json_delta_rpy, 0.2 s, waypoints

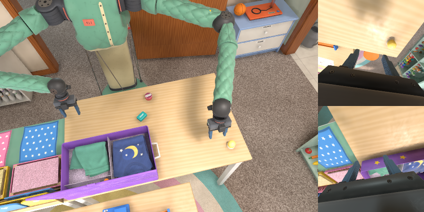R 592 -241 953, 24 0 -97, 0 100 0, 69. L 896 534 943, 25 -1 -97, 0 100 -1, 67. Base. Camera 1317 193 2048, -52 6 -85, 19 98 -5

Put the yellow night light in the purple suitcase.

{"right": {"position": {"x": 0.0, "y": 0.0, "z": 0.1}}, "left": {"position": {"x": 0.5, "y": 34.1, "z": -9.2}, "rotation": {"roll": 0.1, "pitch": 0.0, "yaw": 0.1}}, "base": {"forward": 0.1, "left": 0.1, "turn_left": 0.0}}
